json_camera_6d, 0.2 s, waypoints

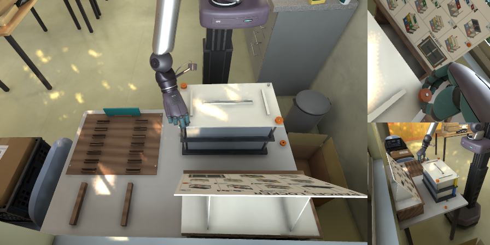R -7 -4 816, 6 58 81, 37 75 -56, 18, tips 11 29 124, 24 63 125, 6 60 124, -10 40 62, -21 39 56. Base. Camera 917, -6 -57 -82
{"arm": {"position": [-0.007, -0.004, 0.816], "rotation": [0.929, -0.330, 0.168, 0.366, 0.747, -0.556], "gripper": 0.018, "thumb": [0.011, 0.029, 0.124], "index": [0.024, 0.063, 0.125], "middle": [0.006, 0.060, 0.124], "ring": [-0.010, 0.040, 0.062], "little": [-0.021, 0.039, 0.056]}, "base": [0.000, 0.000, 0.000]}

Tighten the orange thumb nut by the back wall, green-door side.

{"arm": {"position": [-0.005, -0.005, 0.818], "rotation": [0.997, -0.070, -0.023, 0.044, 0.820, -0.571], "gripper": 0.003, "thumb": [0.019, 0.048, 0.118], "index": [0.022, 0.053, 0.122], "middle": [0.006, 0.055, 0.122], "ring": [-0.010, 0.040, 0.059], "little": [-0.021, 0.039, 0.054]}, "base": [0.000, 0.000, 0.000]}
